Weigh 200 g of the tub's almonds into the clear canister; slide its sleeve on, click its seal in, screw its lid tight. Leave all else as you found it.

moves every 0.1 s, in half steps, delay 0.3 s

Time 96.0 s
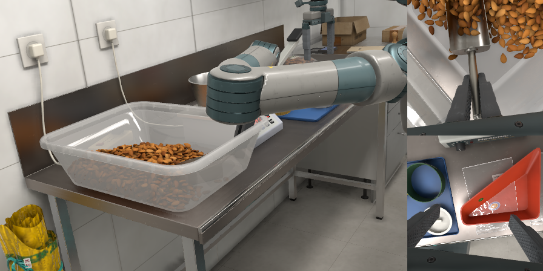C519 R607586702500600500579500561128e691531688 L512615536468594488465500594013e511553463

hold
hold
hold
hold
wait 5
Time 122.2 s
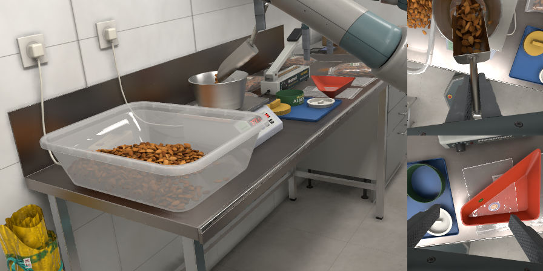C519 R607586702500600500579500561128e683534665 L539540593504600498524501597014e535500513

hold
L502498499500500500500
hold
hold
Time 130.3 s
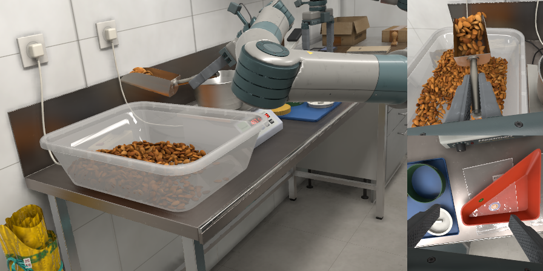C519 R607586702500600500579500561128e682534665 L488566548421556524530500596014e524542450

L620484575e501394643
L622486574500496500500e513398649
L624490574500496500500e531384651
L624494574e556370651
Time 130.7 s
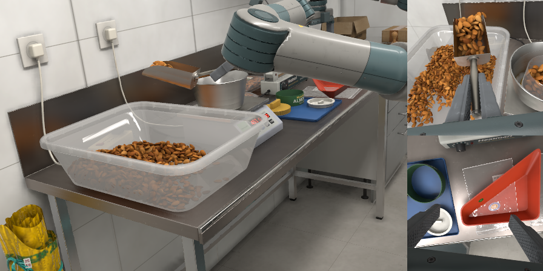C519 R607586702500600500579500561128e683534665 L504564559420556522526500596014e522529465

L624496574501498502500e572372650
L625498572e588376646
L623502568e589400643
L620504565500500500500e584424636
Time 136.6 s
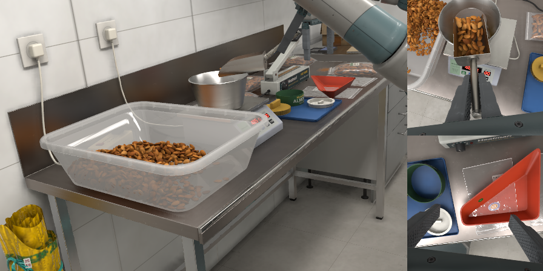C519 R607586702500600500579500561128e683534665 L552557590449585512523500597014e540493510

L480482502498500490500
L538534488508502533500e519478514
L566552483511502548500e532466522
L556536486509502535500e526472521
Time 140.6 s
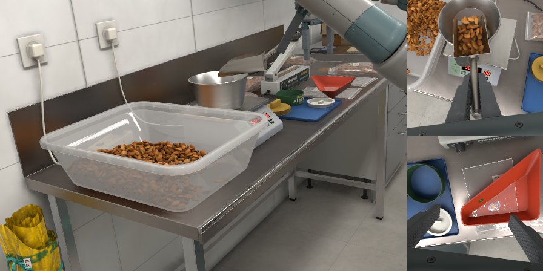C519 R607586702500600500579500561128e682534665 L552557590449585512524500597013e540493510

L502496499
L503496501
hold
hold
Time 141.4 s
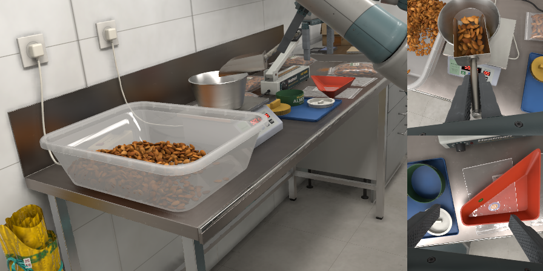C519 R607586702500600500579500561128e683534665 L552557590449585512524500597014e541493510

L510512493506500523500
L512518489507498531500
L504518478507494531500
L491514465505490525500e517486510
L471506444503484515500e499494481
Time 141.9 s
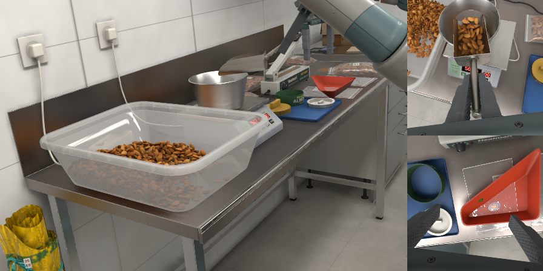C519 R607586702500600500579500561128e683534665 L553558590447583513524500597014e542492511

L456498429502478506500e486504456
L445494417500474500500e475512439
L442492413501472497500e472518432
L440490413499472496500e470522428
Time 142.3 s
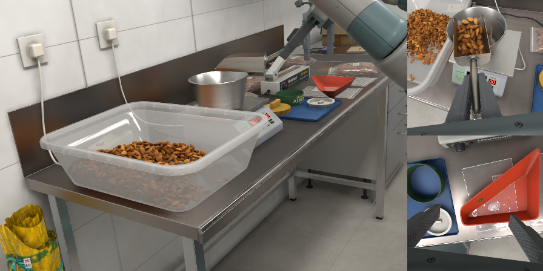C519 R607586702500600500579500561128e683534665 L552561585433573513519500598014e545489513

L438488414501472497500e470524426
L435490413501472497500e472528424
L434492415501472497500
L436500418499474496500
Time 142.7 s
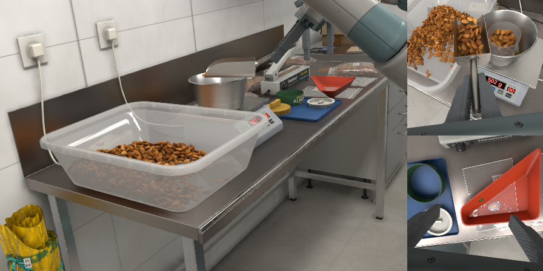C519 R607586702500600500579500561128e683534665 L543560572433574504505499600014e541491502

L438512424502476492500
L442528431501478487500
L444544437503480483500e465564432
L447560442504482481500e464570435
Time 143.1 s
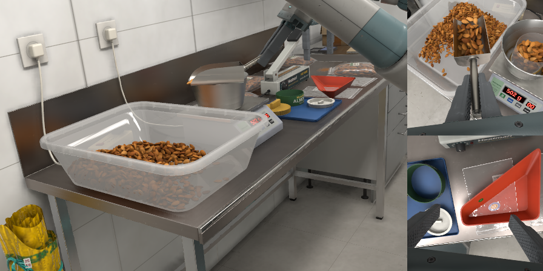C519 R607586702500600500579500561128e683534665 L532559559435576494490499599014e536496489

L450570445507484478500e468576432
L450576449507486478500
L450580449508488477500
L449582450508488477500
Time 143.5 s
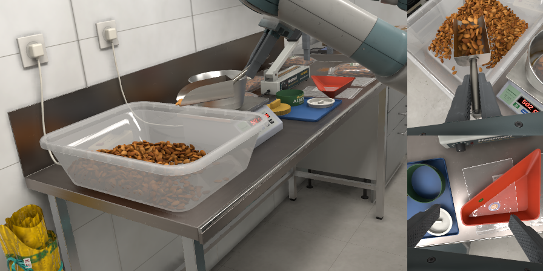C519 R607586702500600500579500561128e683534665 L523566549444582488478499598013e530506478

L450582452507488478500
L459582458505488479500
L469582466504490485500e491562462
L485584479503494491500e491550477
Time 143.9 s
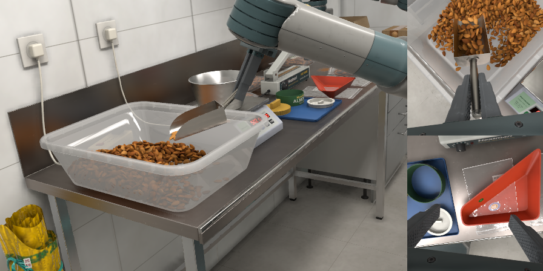C519 R607586702500600500579500561128e683534665 L514578541456589488471498596014e525520466

L499586488e492538491
L509586499e486542505
L517586503e484544511
L518580505e485540513
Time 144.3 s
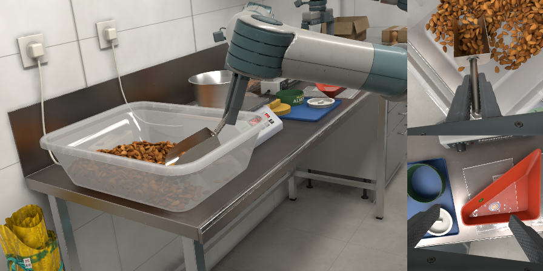C519 R607586702500600500579500561128e683534665 L508591535466593488466499594014e524532458

L517576503e487540509
L511558502e490532507
L510542500e492526503
hold
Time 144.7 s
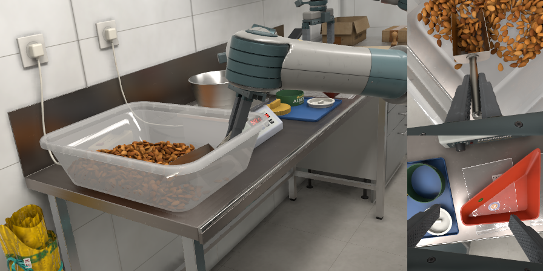C519 R607586702500600500579500561128e683534665 L510606535464593488466499594014e521538459

L504510499
hold
hold
hold
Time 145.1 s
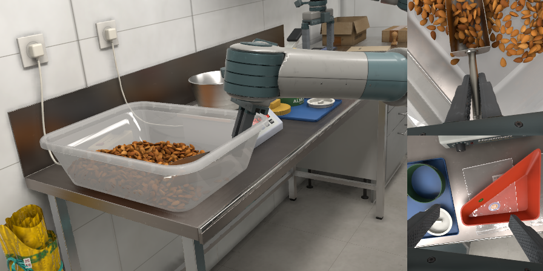C519 R607586702500600500579500561128e682534665 L511613536465593489466499594014e520543460

hold
hold
hold
hold
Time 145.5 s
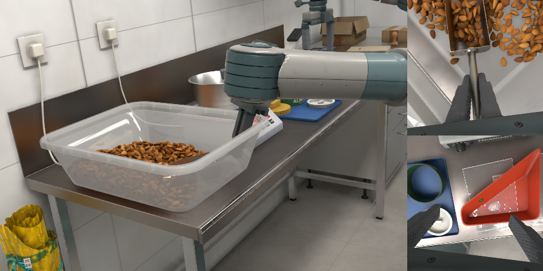C519 R607586702500600500579500561128e682534665 L511614536466593489466499594014e520543460

hold
hold
hold
hold
hold
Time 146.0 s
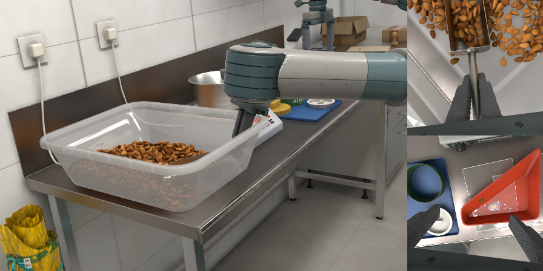C519 R607586702500600500579500561128e682534665 L511614536466593489465499594014e520543460

hold
hold
hold
hold
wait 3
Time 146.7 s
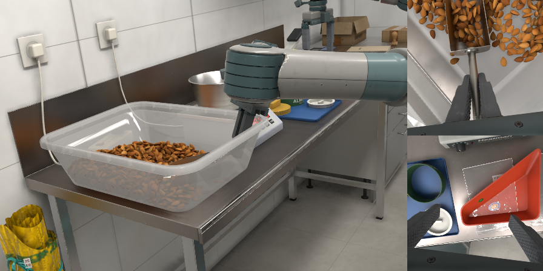C519 R607586702500600500579500561128e682534665 L511614536466593489465499594014e520543460

hold
hold
hold
hold
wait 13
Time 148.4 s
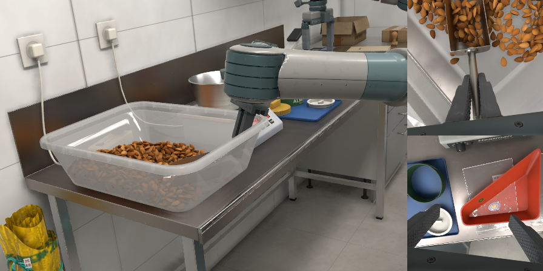C519 R607586702500600500579500561128e682534665 L511614536466593489465499594014e520543460

hold
hold
hold
hold
hold
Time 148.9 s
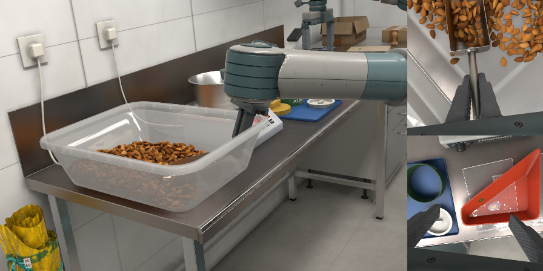C519 R607586702500600500579500561128e682534665 L511614536466593489465499594014e520543460

L502500499501498497513
hold
hold
hold
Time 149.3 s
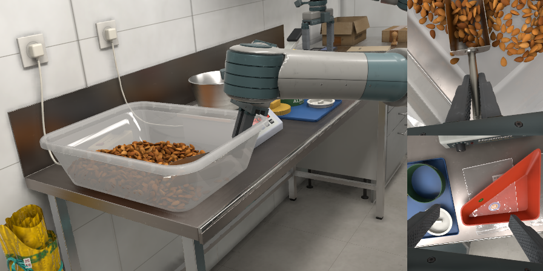C519 R607586702500600500579500561128e682534665 L511614536466593489465499594014e520543460

R499502496 L503492501
R489508491501498502500 L502478499
R468518478502498503500 L499454498
R442532462505496504500 L496422498
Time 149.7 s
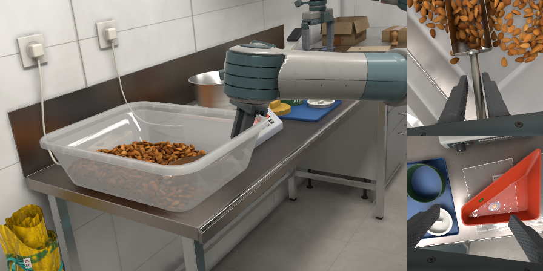C519 R607586702500600500579500561128e682534665 L511614535467594489465499594027e520543459

R420546448507494507500 L494394499500502500500
R405556439508492509500 L494376502
R397560435508490509492 L495368511499504498500e509444516
R393560433508490509500 L499368530499508498500
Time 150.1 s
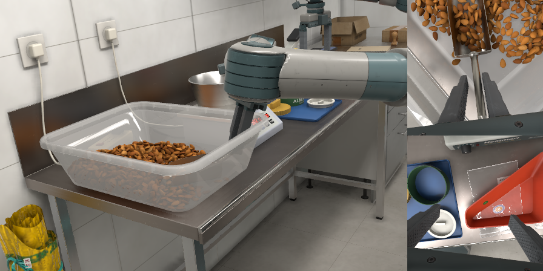C519 R603588700499600501579500562128e680535665 L510609535467594489465499594027e521542459

R402556439508492509500 L503374549501512497500
R421546450507494507500 L506382569501516497500
R447532466506496505500 L508396585499518496500
R472516481 L507414598499520496500e507428590
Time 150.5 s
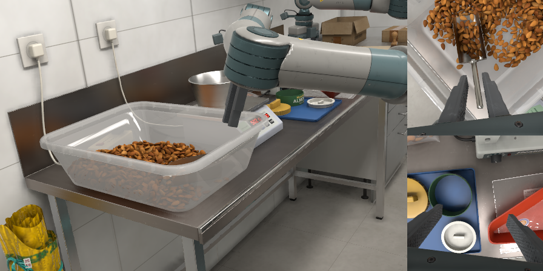C519 R587598690495600505576500566120e672539662 L509589537468594489467499594027e522535460

L506436610500524493540
L501460621500526493540
L498478630502528492540
L495494637503530493540
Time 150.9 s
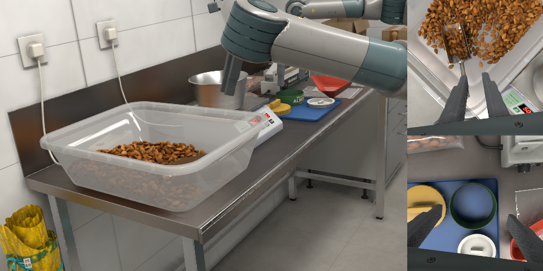C519 R576604683492599509574500568120e665542659 L509572549470595492475500597027e523523471

L496500642503530493540e504482619
L497504643503530493500e508488624
L495504637503530493500e511492621
L496504624503526493500
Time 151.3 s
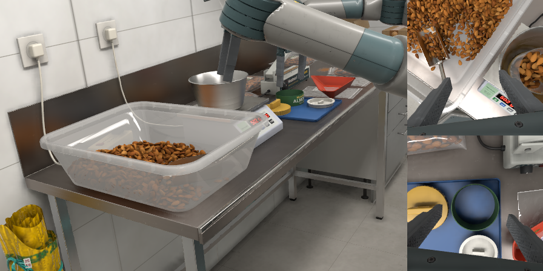C519 R575604683492599509574500568120e664542659 L509568569473596496490501599103e523517487

L496504603502522496500
L498502574502516496500
L501502548502512499500
L502498523
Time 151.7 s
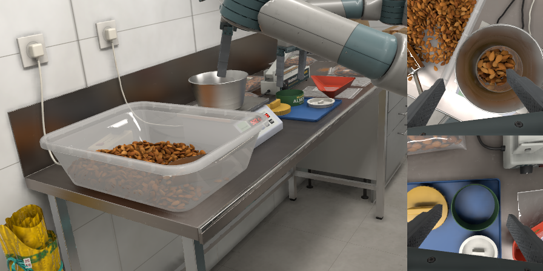C519 R575604683492599509573500568120e664542659 L508568588477597500504501600114e525515506

hold
hold
L503498501
hold
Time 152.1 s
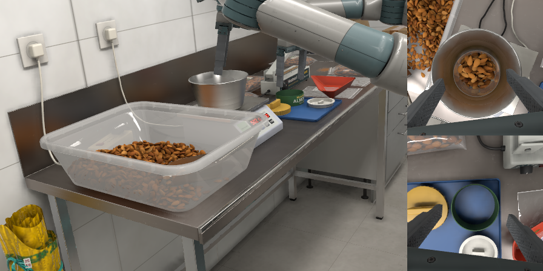C519 R575604683492599509573500568120e664542659 L507569601479598502514500599114e526515515

hold
hold
R506498498
R506496498
R506496498
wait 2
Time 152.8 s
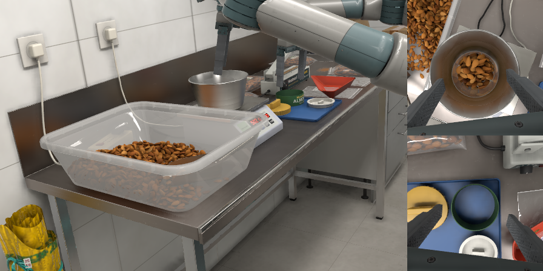C519 R575604683492599509573500568120e664542659 L507569601479598503514500599114e526516515

R502506499 L502506499
R501516502 L499516498
R499536503 L494538499
R498554504 L488556501
R496564505 L487568502500498500500
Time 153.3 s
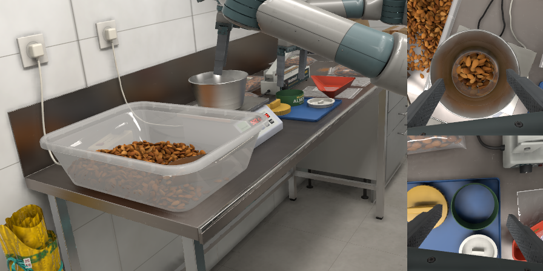C519 R575604683492599509574500568120e665542660 L507569601479598503514500599114e526516515

R495564503498500501500 L488570501
R497550502 L491556501
R498536501 L496538501
R503518501 L499520498
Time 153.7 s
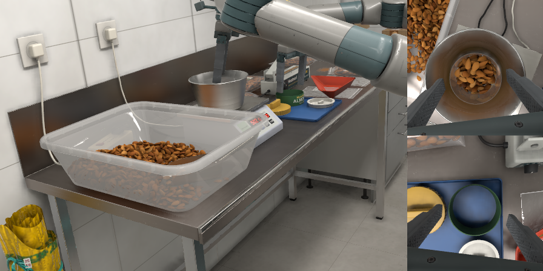C519 R575611684492599509573500568120e664546660 L505577601479598503514500599114e524519514

R503508501
hold
hold
hold
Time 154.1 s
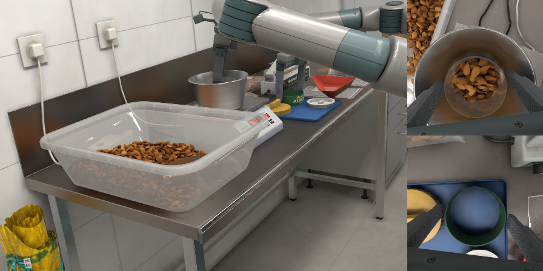C519 R574618684492599508574501568120e664550660 L504585602479598503513500599114e523523514

R503498498500500500484 L503496501500500500460
L503496501500500500460
L503496501500500500460
L503496501500500500490
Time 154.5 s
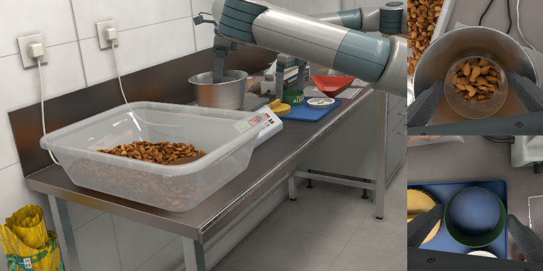C519 R574619684491599508573501568119e664551660 L504585601479598503513500599110e522524514

R503498501 L504496499500500500490
L504496499500500500490
hold
hold
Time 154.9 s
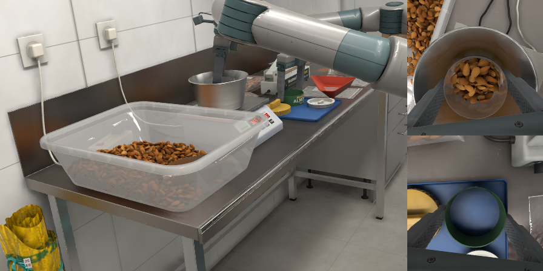C519 R574619684492599508573500568104e664551660 L504585602479598503513500599099e522524514

hold
hold
hold
hold
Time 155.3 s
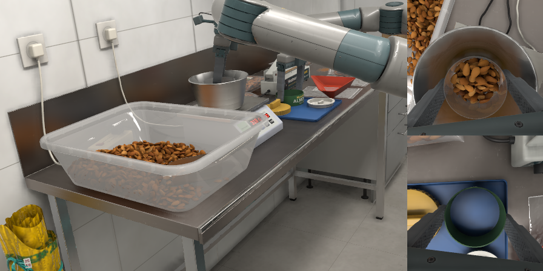C519 R574619684492599508574500568104e663551660 L504585602479598503513500599099e522524514

hold
hold
R503490498 L504480499e506488508
R503478498 L504462499
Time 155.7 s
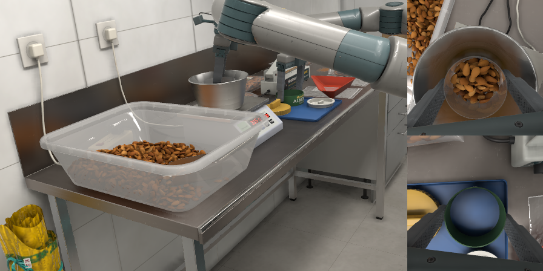C519 R574619684492599508574500568104e663551660 L504585602479598503513500599099e522524514

R503456498 L504426499
R506436501 L504396499
R512420504 L504370499
R521414510 L511364502
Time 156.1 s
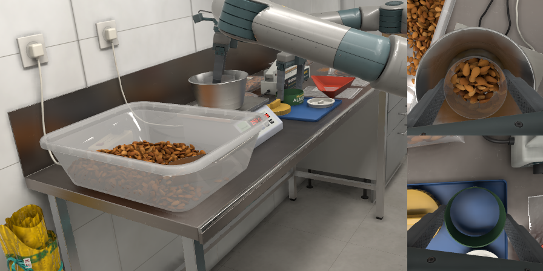C519 R574618684492599508573500568104e663550660 L504584602480598503513500599099e523522514

R544416521 L528378512
R563420534 L551406525e538452542
R580428542 L581442544e540460550
R583438542 L606470558e539468560
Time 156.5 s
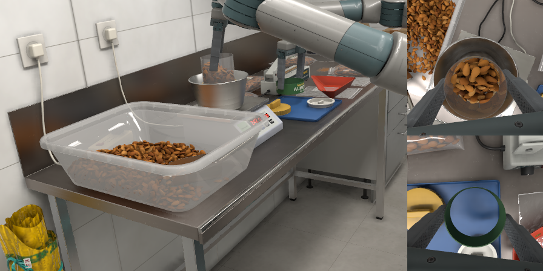C519 R575606685492599508573500568104e664544660 L504564602480598503513500599099e526515516

R571452536 L620492565e538478569
R551466525 L627502568e538484573
R529480514 L627514568e540490575
L623524566e540494575
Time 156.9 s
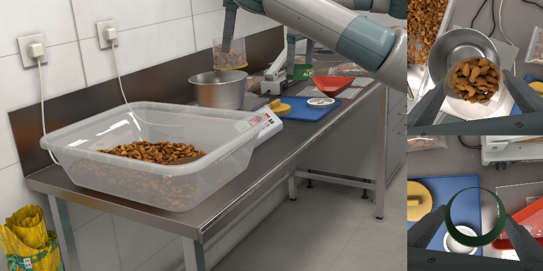C519 R587595691491599509574501568104e673539663 L516555608479598503513500599099e532508522

L619540563e538502576
L614552562e535508575
L613566561e533516577
L610572557
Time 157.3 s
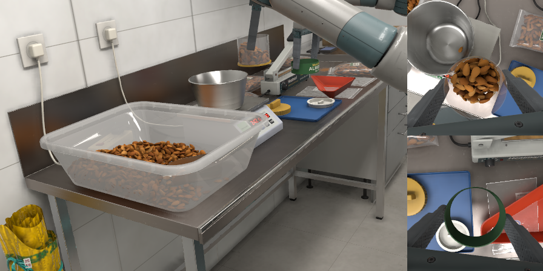C519 R592592694491599508573501568104e679537665 L536557619479598502513500599099e538505533

L607578557
L606580555
L604580555
L602582553
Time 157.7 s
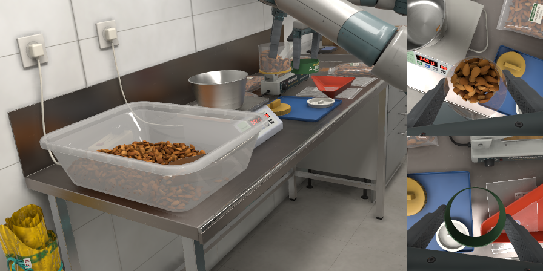C519 R592592694492599508574501568104e679536665 L554568629479598502513500599099e544506544

L588584546e541538574
L572590538e534542564
Re493498497 L549598525e519546548
L530604511
